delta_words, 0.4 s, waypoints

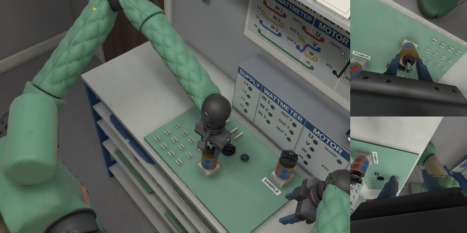R 310 1035 493, -42 89 17, -38 0 -93, 68. L 113 1102 738, -1 100 0, -75 -1 66, 42. Camera 1246, 0 78 62, 100 0 0

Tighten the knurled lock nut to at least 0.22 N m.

L up 1 ccw 48
